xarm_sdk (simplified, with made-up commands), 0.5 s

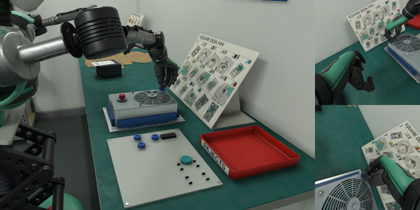R 602 33 93, 0 1 -100, 71 70 1, 0, tips 15 44 122, 21 52 123, 4 55 124, -12 59 122, -27 60 109. L 464 244 170, -3 -30 -95, -100 10 0, 31, tips 16 -15 107, 16 -78 107, 6 -43 74, -10 -40 66, -22 -39 59. Base. Camera 288 -856 433, 29 86 -42, 95 -31 2
right.set_servo_cartesian([602.2, 33.4, 93.4, 179.6, -0.2, 134.4])
right.set_gripper_position(0)
right.move_thumb(14.6, 43.9, 121.8)
right.move_index(21.0, 52.3, 123.4)
right.move_middle(4.1, 55.3, 123.7)
right.move_ring(-12.5, 58.6, 121.5)
right.move_little(-27.4, 60.3, 109.2)
left.set_servo_cartesian([463.8, 243.9, 170.3, 179.9, -17.7, -95.5])
left.set_gripper_position(270)
left.move_thumb(16.1, -15.2, 107.1)
left.move_index(15.9, -78.3, 107.4)
left.move_middle(6.2, -43.1, 73.8)
left.move_ring(-9.9, -40.0, 66.0)
left.move_little(-21.7, -38.9, 59.5)
base.move(0.0, 0.0, 0.0)

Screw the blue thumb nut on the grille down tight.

right.set_servo_cartesian([599.9, 34.8, 80.8, 180.6, -0.1, 84.4])
right.set_gripper_position(136)
right.move_thumb(15.1, 31.5, 125.5)
right.move_index(20.8, 63.0, 127.0)
right.move_middle(4.1, 59.6, 126.0)
right.move_ring(-12.5, 58.8, 121.5)
right.move_little(-27.4, 60.2, 109.2)
left.set_servo_cartesian([465.4, 244.4, 169.7, 179.8, -17.7, -95.4])
left.set_gripper_position(269)
left.move_thumb(15.4, -15.1, 107.4)
left.move_index(15.8, -78.2, 107.4)
left.move_middle(6.2, -43.3, 73.6)
left.move_ring(-9.9, -40.0, 66.1)
left.move_little(-21.5, -38.9, 59.5)
